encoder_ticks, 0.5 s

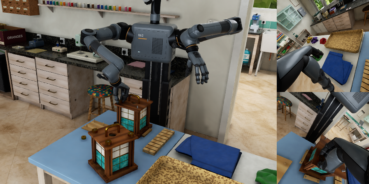R joints 80 43 -86 90 124 -82 -105, 477 -65 202, 2 -2 -100, -94 34 -3, 19, tips 16 28 123, 25 65 124, 6 62 123, -13 41 58. L joints 48 111 -37 127 -104 81 -96, 452 337 390, 0 -1 -100, -71 -70 1, 96, tips 17 13 122, 29 -106 123, 6 -107 125, -18 -107 121. Torso joints 778. Base. Camera 1789 485 824, -88 -29 -37, -33 94 3
2962,2542,1070,3076,3464,1115,856,19,16,28,123,25,65,124,6,62,123,-13,41,58,2588,3305,1625,3492,862,2973,958,96,17,13,122,29,-106,123,6,-107,125,-18,-107,121,778,0,0,2048

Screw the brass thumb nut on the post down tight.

2989,2760,963,3335,3373,1604,1483,4,20,44,119,24,56,122,6,58,122,-13,43,56,2587,3305,1624,3492,861,2972,958,96,17,13,122,29,-106,124,6,-107,125,-18,-107,121,778,0,0,2048
